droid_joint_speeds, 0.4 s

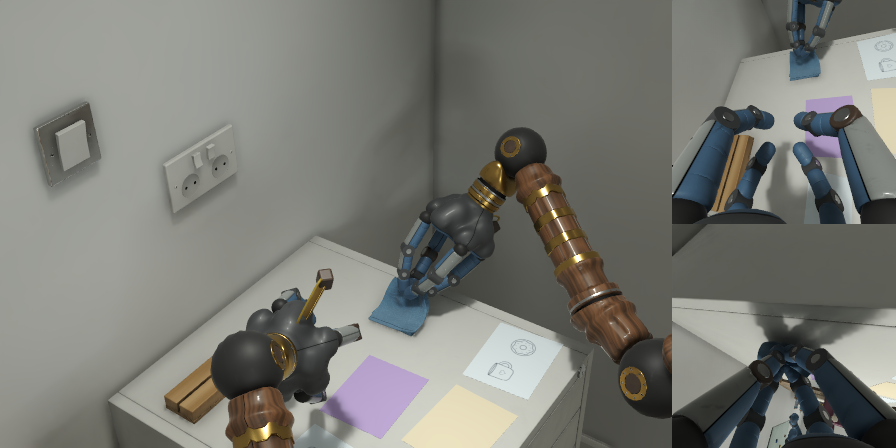R joints -12 26 39 98 28 -111 -141, 734 -262 798, 35 57 -74, -65 72 24, 4, tips 0 -10 184, 10 -1 181, -3 13 180, -13 3 180. L joints 51 43 -74 107 70 -65 83, 719 20 892, 31 -75 -59, -78 -55 30, 42, tips 0 31 179, 31 0 179, 0 -31 179, -31 0 179. Torso joints 267. Camera 67 759 1775, 52 -64 -57, -80 -60 -5

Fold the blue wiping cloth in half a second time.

[0.04, 0.00, 0.00, -0.02, -0.01, 0.00, -0.05, 1.00, 0.000, 0.003, -0.002, 0.003, 0.001, 0.001, 0.000, 0.002, 0.001, -0.003, 0.001, 0.001, 0.00, 0.00, 0.00, 0.00, 0.00, 0.00, 0.00, 0.78, 0.000, 0.000, 0.000, 0.000, 0.000, 0.000, 0.000, 0.000, 0.000, 0.000, 0.000, 0.000, -0.001]
